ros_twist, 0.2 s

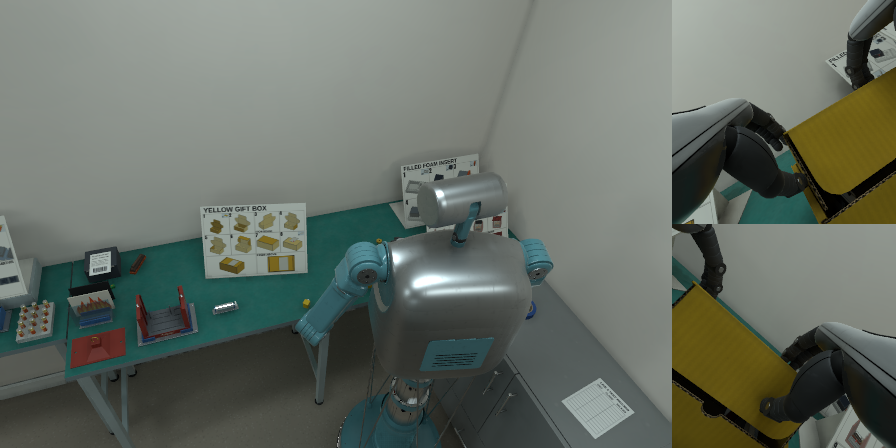R 453 6 140, 42 10 -90, 88 21 43, 45, tips 15 17 124, 21 77 125, 4 77 125. L 437 153 132, 61 -23 -76, -79 -10 -60, 42, tips 15 -18 124, 21 -73 125, 4 -76 125. Base. Camera -797 455 1472, 73 -11 -68, -9 -99 6

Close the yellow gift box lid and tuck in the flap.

right_twist: {linear: {x: -0.022, y: -0.006, z: -0.040}, angular: {x: -0.04, y: 0.18, z: -0.01}}
right_gripper: {position: 0.044}
right_thumb: {thumb_x: 0.000, thumb_y: 0.000, thumb_z: 0.000}
right_index: {index_x: 0.000, index_y: 0.000, index_z: 0.000}
right_middle: {middle_x: 0.000, middle_y: 0.000, middle_z: 0.000}
left_twist: {linear: {x: -0.008, y: 0.045, z: 0.086}, angular: {x: 0.00, y: 0.00, z: 0.00}}
left_gripper: {position: 0.041}
left_thumb: {thumb_x: 0.000, thumb_y: 0.000, thumb_z: 0.000}
left_index: {index_x: 0.000, index_y: -0.011, index_z: 0.000}
left_middle: {middle_x: 0.000, middle_y: 0.000, middle_z: 0.000}
cmd_vel: {linear: {x: 0.000, y: 0.000}, angular: {z: 0.00}}
